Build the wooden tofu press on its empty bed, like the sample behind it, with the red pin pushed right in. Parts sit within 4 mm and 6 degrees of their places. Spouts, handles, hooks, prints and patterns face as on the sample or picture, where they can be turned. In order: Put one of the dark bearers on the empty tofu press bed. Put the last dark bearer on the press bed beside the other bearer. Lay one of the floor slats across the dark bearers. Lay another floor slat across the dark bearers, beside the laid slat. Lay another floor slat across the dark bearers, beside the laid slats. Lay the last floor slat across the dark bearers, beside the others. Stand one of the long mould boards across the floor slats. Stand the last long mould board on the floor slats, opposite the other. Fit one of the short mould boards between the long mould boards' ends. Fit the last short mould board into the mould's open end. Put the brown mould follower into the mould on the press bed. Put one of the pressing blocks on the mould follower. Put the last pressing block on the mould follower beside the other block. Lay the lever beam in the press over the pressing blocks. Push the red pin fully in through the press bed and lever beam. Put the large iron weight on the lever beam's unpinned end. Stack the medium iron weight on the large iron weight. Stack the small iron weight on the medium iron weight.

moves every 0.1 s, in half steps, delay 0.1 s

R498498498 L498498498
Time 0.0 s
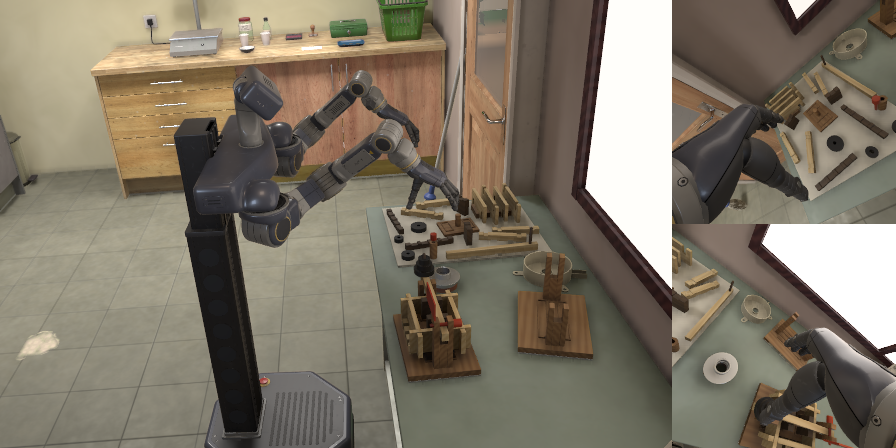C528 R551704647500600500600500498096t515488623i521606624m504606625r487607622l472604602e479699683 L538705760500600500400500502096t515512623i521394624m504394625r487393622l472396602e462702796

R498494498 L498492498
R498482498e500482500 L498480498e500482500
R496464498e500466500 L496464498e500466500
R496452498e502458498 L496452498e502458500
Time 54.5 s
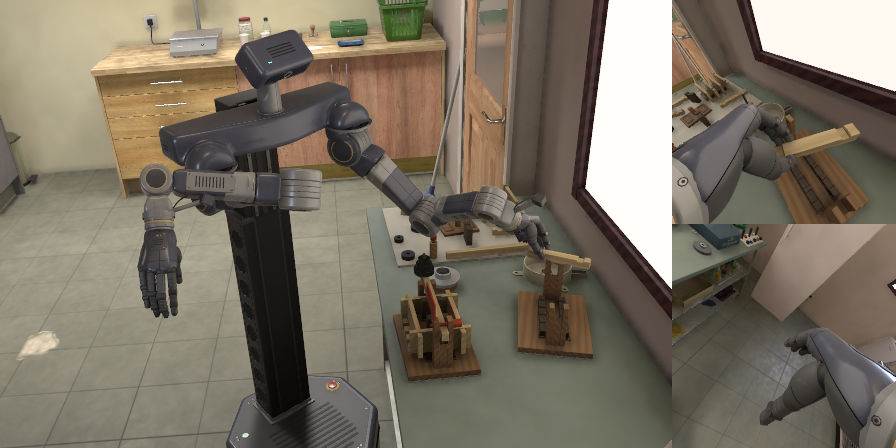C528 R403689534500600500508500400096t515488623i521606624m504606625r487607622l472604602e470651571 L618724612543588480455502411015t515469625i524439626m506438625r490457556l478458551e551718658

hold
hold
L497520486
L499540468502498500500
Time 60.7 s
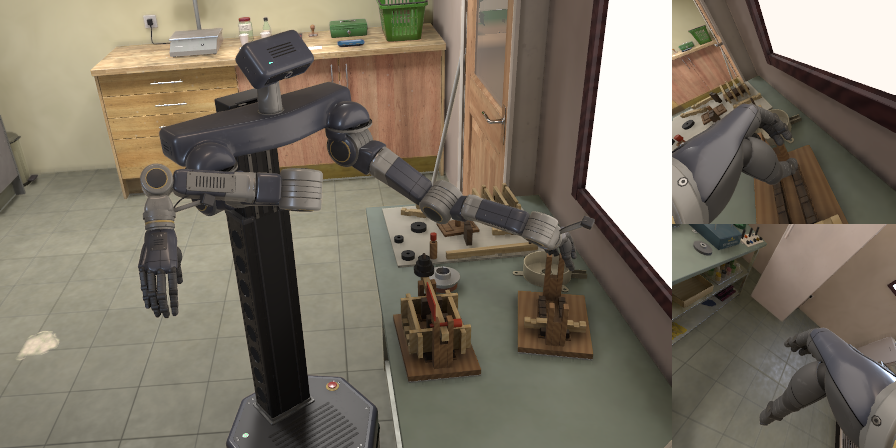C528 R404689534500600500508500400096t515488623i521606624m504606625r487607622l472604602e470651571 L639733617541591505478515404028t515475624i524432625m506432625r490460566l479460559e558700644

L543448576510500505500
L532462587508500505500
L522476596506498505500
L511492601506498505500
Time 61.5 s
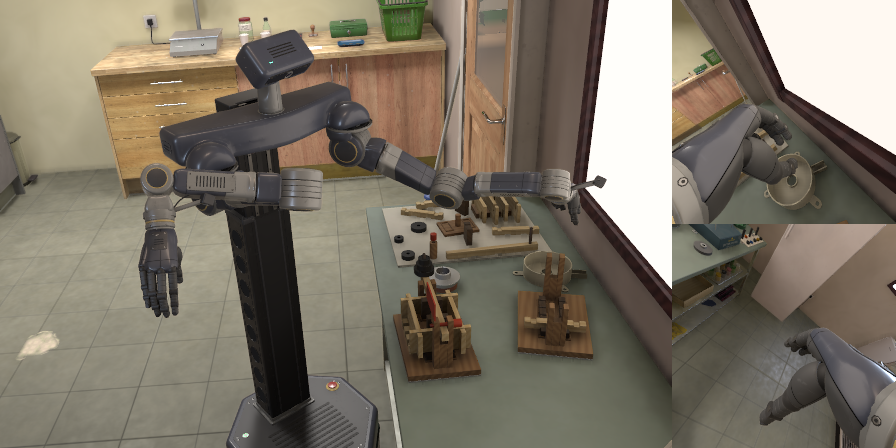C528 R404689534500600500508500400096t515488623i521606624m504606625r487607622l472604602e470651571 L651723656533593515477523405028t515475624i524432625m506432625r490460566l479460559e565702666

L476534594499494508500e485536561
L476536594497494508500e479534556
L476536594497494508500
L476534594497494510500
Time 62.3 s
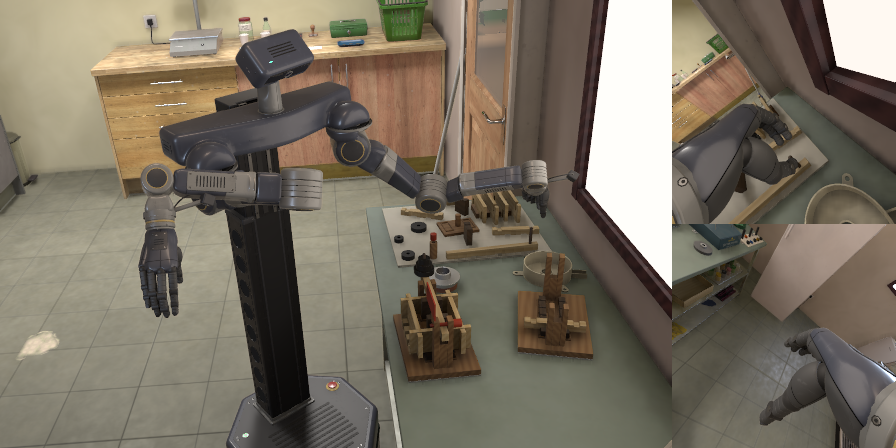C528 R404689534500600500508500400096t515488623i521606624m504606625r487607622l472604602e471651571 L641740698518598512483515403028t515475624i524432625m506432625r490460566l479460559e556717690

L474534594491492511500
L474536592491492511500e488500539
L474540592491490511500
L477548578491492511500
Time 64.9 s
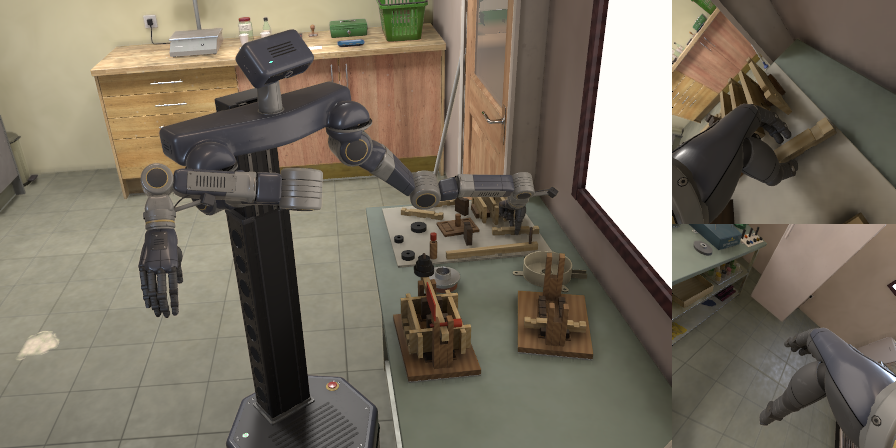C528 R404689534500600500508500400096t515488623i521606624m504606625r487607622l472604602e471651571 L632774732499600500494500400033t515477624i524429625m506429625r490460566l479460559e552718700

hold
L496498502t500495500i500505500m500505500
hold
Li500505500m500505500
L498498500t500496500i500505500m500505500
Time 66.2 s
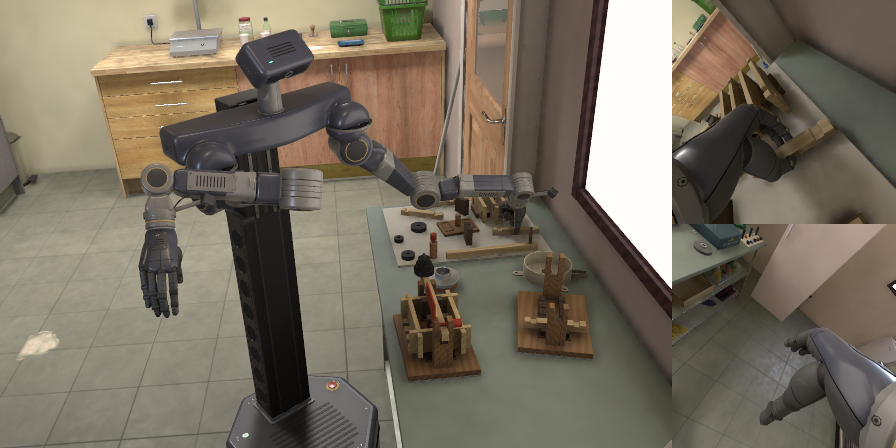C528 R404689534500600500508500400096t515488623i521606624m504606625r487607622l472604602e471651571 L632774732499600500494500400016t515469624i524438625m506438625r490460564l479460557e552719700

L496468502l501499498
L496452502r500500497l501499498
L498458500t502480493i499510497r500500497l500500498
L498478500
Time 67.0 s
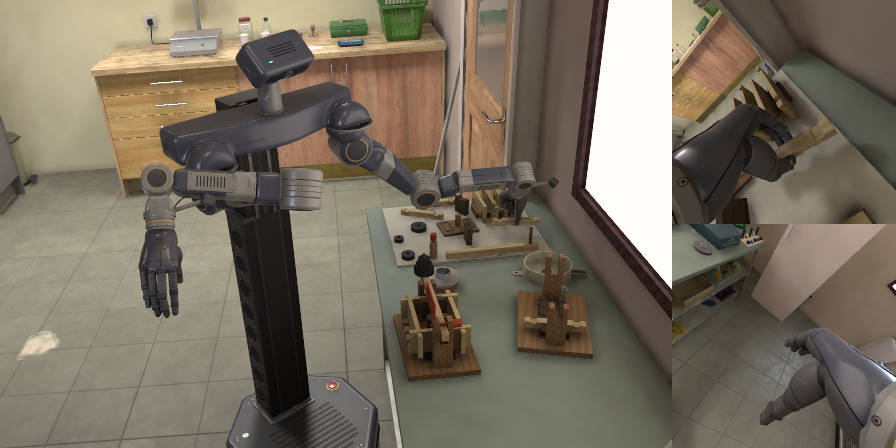C528 R404689534500600500508500400096t515488623i521606624m504606625r487607622l472604602e471651571 L632765732499600500494500400016t515469624i524439625m507438625r491459557l479459552e552718701

L497450464501512492500
L495440445501518490500e480522500
L494440433501522490500r500499499
L489450423503522490500
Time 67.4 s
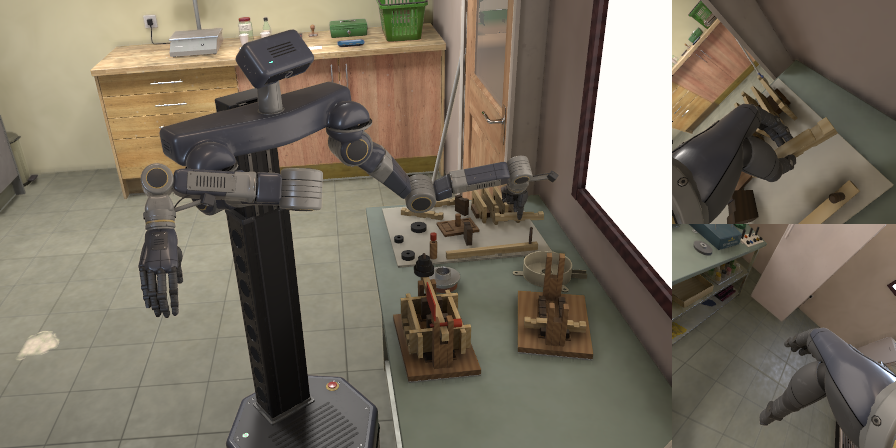C528 R404689534500600500508500400096t515488623i521606624m504606625r487607622l472604602e471651571 L632755723506600501484502401016t515469624i524439625m507438625r490458557l478458552e548722701

L481464416503520494500
L476480411502518498500
L472492411500518500500
L465506415500516504500
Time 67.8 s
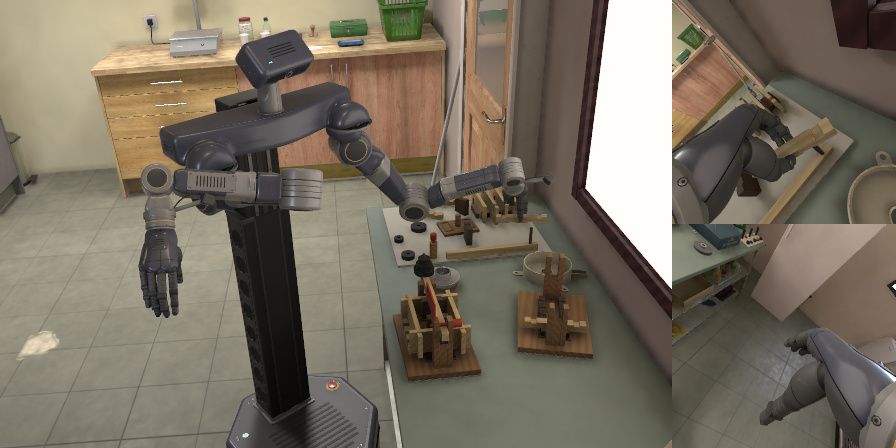C528 R404689534500600500508500400096t515488623i521606624m504606625r487607622l472604602e471651571 L628749704510600502469504405016t515469624i524439625m507438625r490458556l478458551e544727697

L461518418499514508500e486514481
L456528426499510510500e485514483
L456532436499508512500
L467520447499506510500
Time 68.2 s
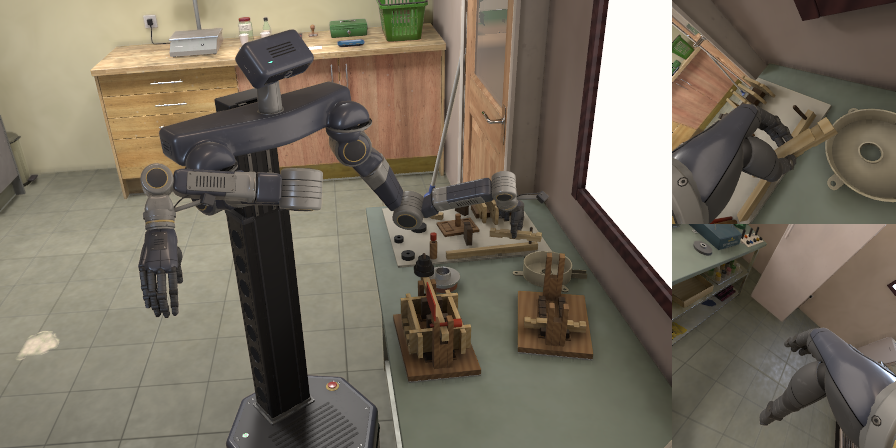C528 R404689534500600500508500400096t515488623i521606624m504606625r487607622l472604602e471651571 L619754686504600501460502408016t515469624i524439625m507438625r490458556l478458551e540731692

L478504458497504506500
L488498477
L495498493
hold
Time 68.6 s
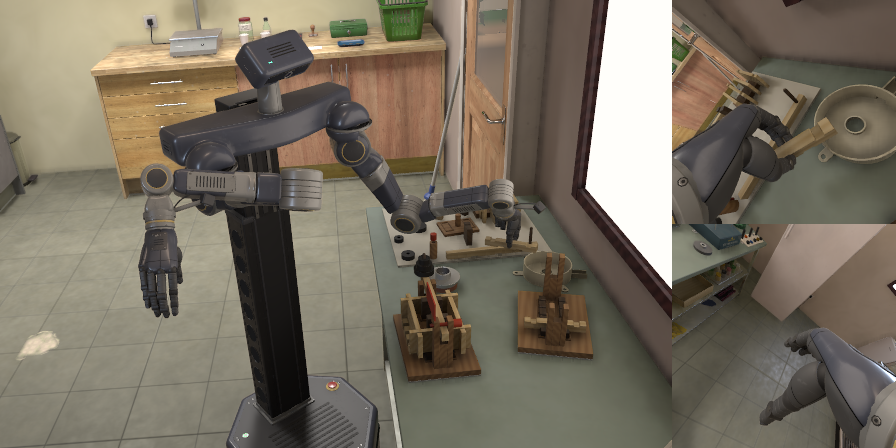C528 R404689534500600500508500400096t515488623i521606624m504606625r487607622l472604602e471651571 L615755679500600500457500410016t515469624i524439625m507438625r490458556l478458551e539732689

hold
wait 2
B502498502
B509492510
B518483520
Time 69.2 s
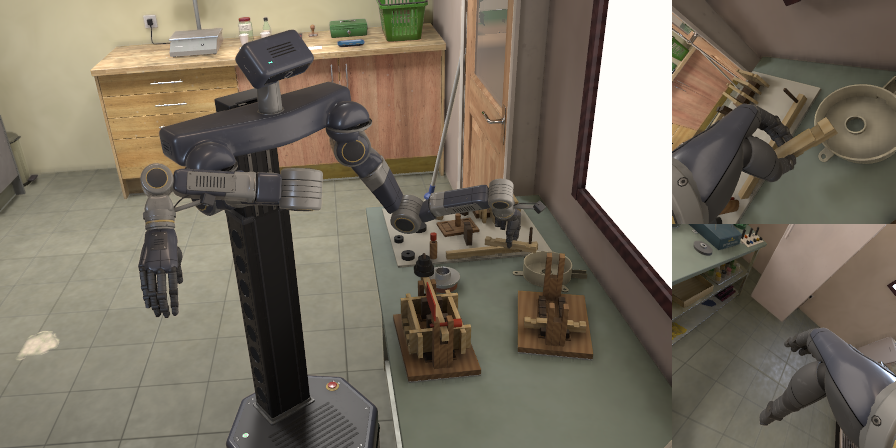C528 R404689534500600499508499400096t515488623i521606624m504606625r487607622l472604602e471651571 L615755679500600500458500409016t515469624i524439625m507438625r490458556l478458551e538732689

L499498494 B527474530
B535467538
L497496494502500500500 B541463544
B544460548
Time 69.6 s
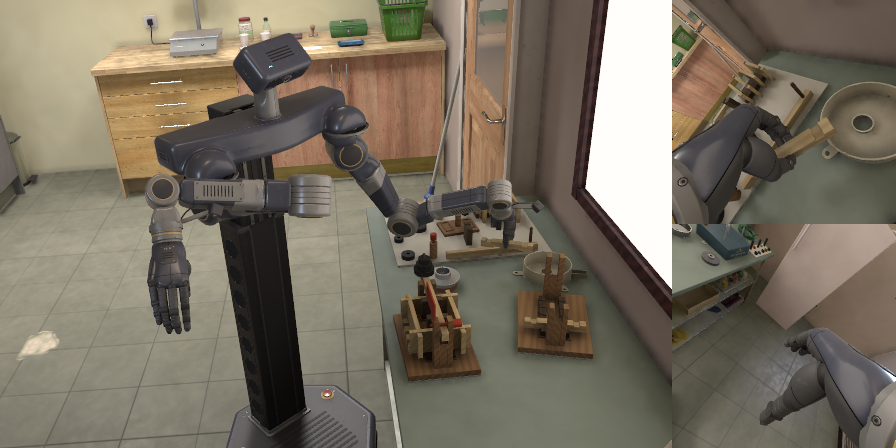C528 R414689516500600499517499401096t515488623i521606624m504606625r487607622l472604602e477651558 L611755679500600499466500406016t515469624i524439625m507438625r490458556l478458551e535732682

B545459550
B545460550
B542462547
L498500502 B537466541
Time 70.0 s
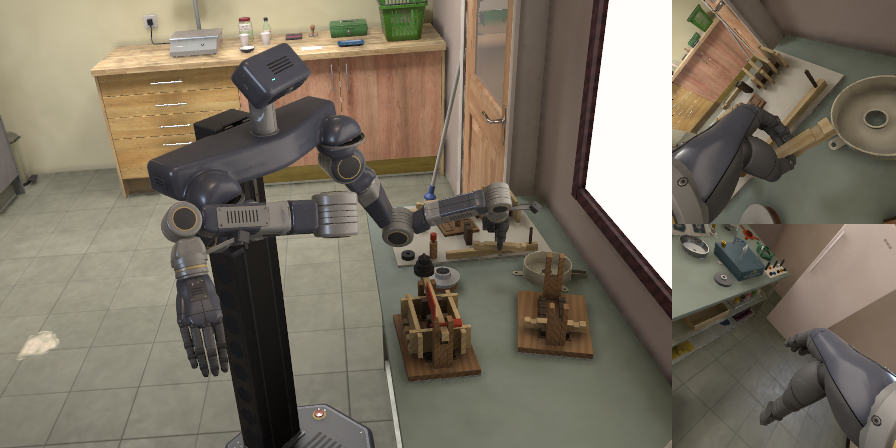C528 R435689486500600500532500405096t515488623i521606624m504606625r487607622l472604602e491651538 L605755676500600500480500402016t515469624i524439625m507438625r490458556l478458551e529732668

B530472533
B522479525
B513488515
hold
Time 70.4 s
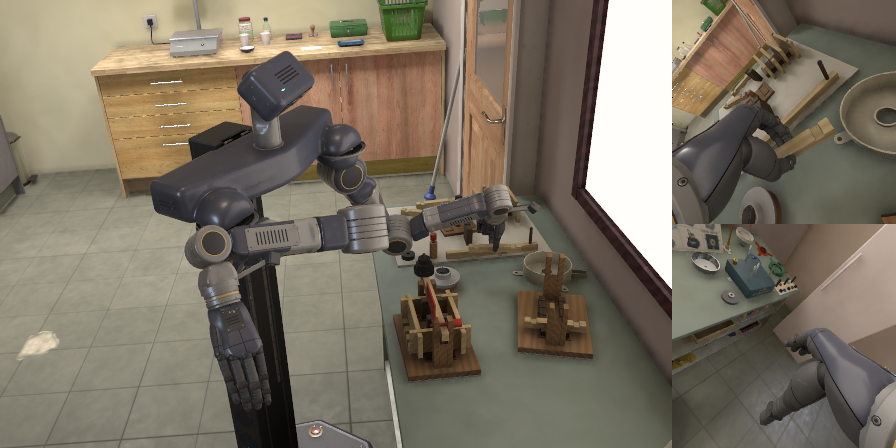C528 R453690466500600500542500409096t515488623i521606624m504606625r487607622l472604602e503651525 L602755674500600500491500400016t515469624i524439625m507438625r490458556l478458551e526733659

hold
hold
hold
hold
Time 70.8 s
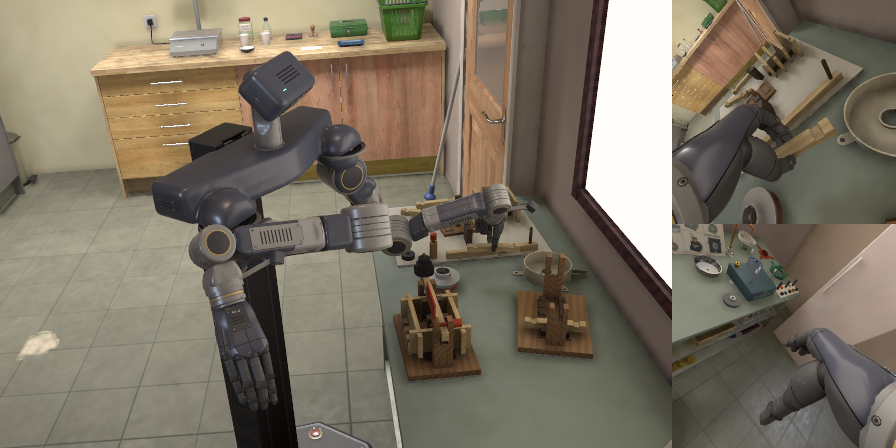C528 R454689467500600499542499409096t515488623i521606624m504606625r487607622l472604602e504651524 L601755676500600500492500400016t515469624i524439625m507438625r490458556l478458551e526733658

hold
hold
hold
hold
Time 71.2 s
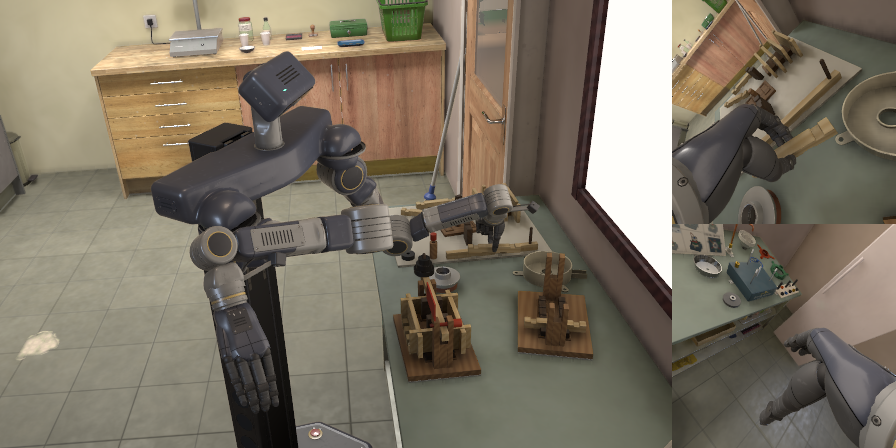C528 R454689465500600500542500409096t515488623i521606624m504606625r487607622l472604602e504651524 L601755675500600500492500400016t515469624i524439625m507438625r490458556l478458551e526732658

hold
L516480481498508498500
L535462463498518496500
L550448454499524492500
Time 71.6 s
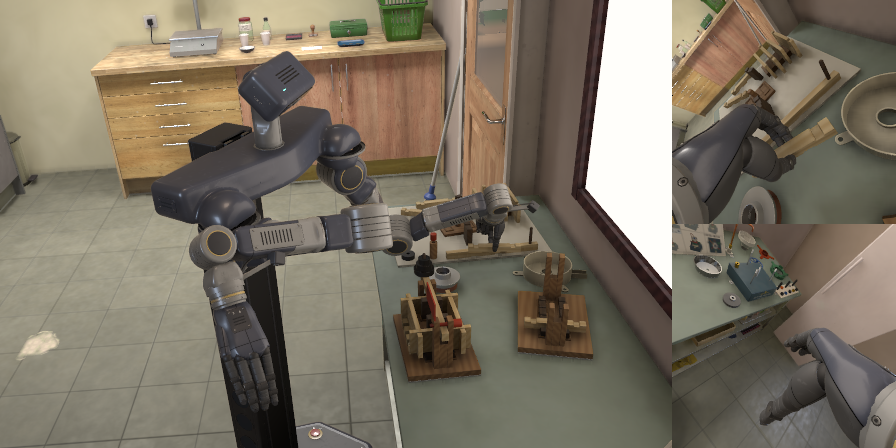C528 R454689466500600500542500409096t515488623i521606624m504606625r487607622l472604602e504651524 L603754673500600499490499401016t515469624i524439625m507438625r490458556l478458551e527732658

L557442451497528492500
L555438445497530492500
L554442439497528492500
L550448432497524492500e545466490
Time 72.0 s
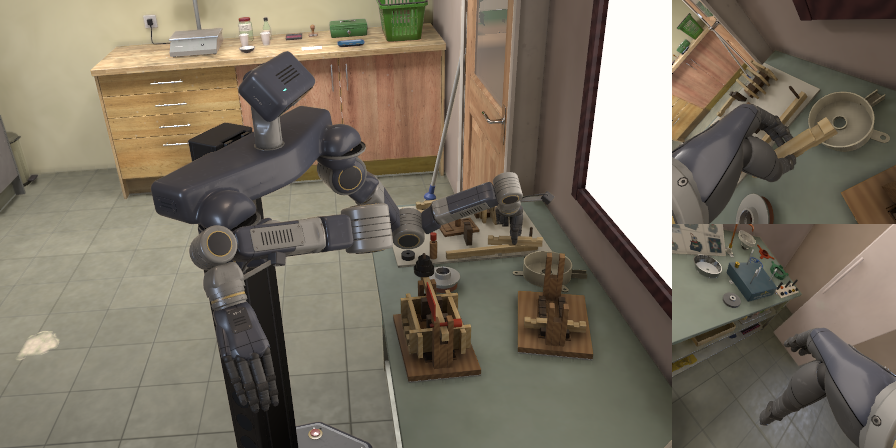C528 R454689466500600500542500409096t515488623i521606624m504606625r487607622l472604602e504651524 L615742662505600497469499405016t515469624i524439625m507438625r490458556l478458551e536726657

L547454428499518494500e546464484
L543458422499514494500e547464472
L540464415498510496500
L532476410500504498500
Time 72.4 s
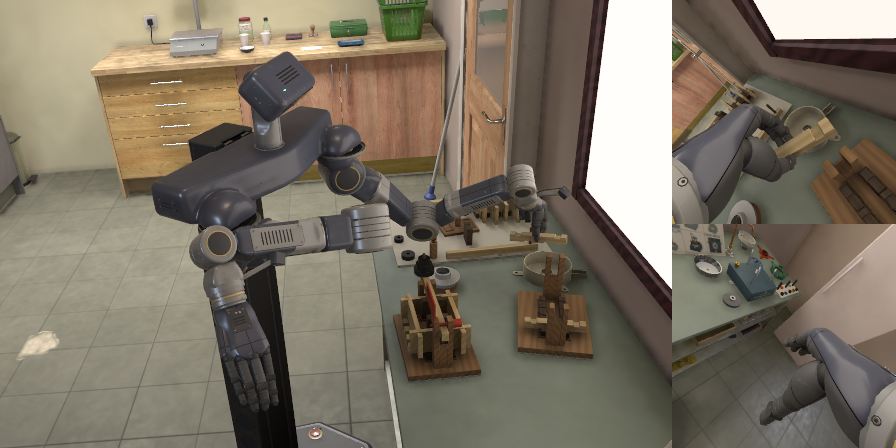C528 R454689466500600500542500409096t515488623i521606624m504606625r487607622l472604602e504651524 L626732646509599494456499410016t515469624i524439625m507438625r490458556l478458551e546719652

L522488406502498500500
L509506404502494502500
L496526407502490504500
L486542414502486504500
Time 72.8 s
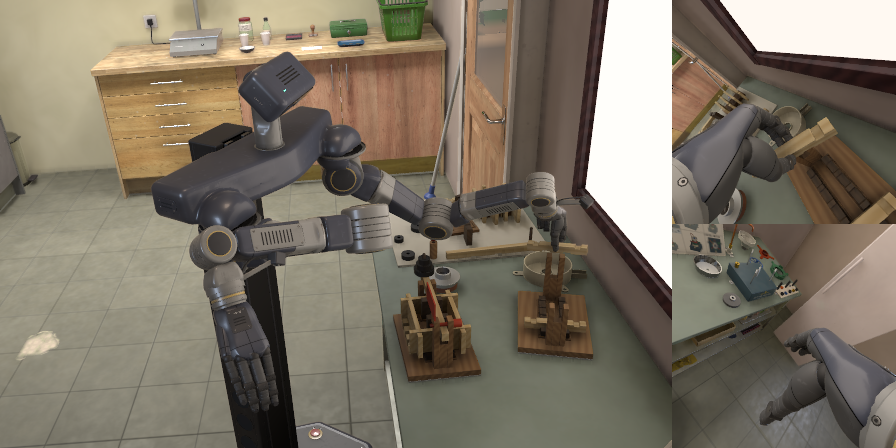C528 R454689466500600500542500409096t515488623i521606624m504606625r487607622l472604602e504651524 L632730625509600495456500410016t515469624i524439625m507438625r490458556l478458551e554712640

L479554424501482506500
L478568436503480508500
L482578452503480508500
L490584475503482506500
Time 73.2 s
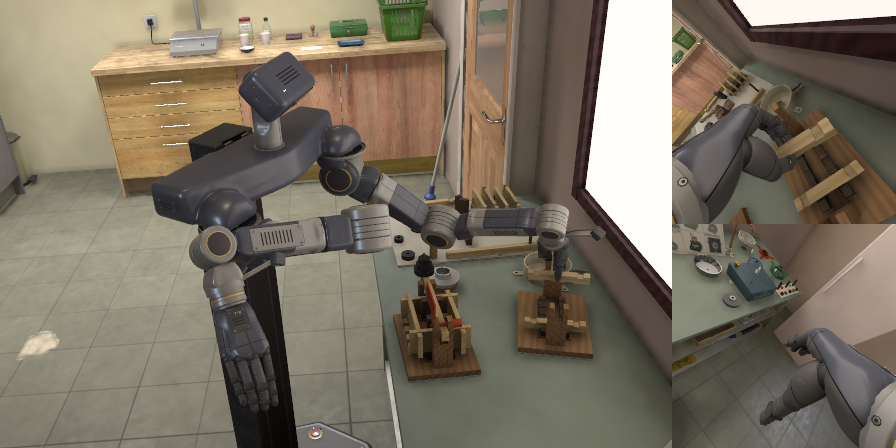C528 R454689466500600500542500409096t515488623i521606624m504606625r487607622l472604602e504651524 L628742608504600499468500405016t515469624i524439625m507438625r490458556l478458551e554711626

L497584494502488502500
L498570502500494500500
L498550502
L498524500
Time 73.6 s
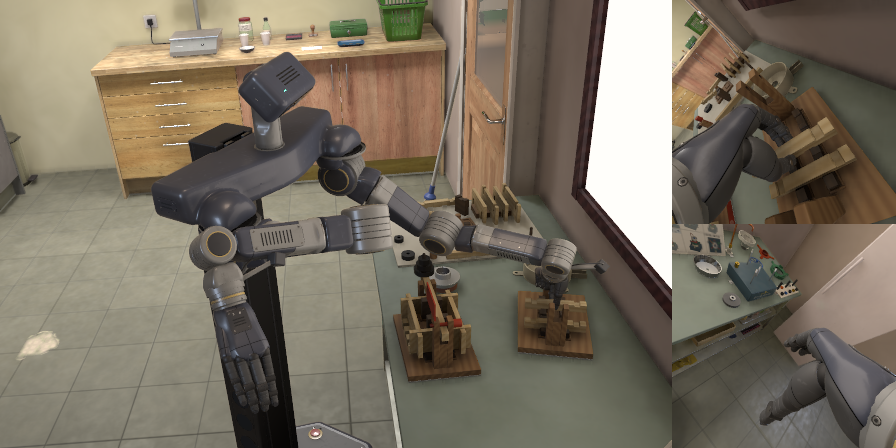C528 R454689466500600500542500409096t515488623i521606624m504606625r487607622l472604602e504651524 L627760604501600501478501403016t515469624i524439625m507438625r490458556l478458551e553711619

hold
L498498502
hold
hold
hold
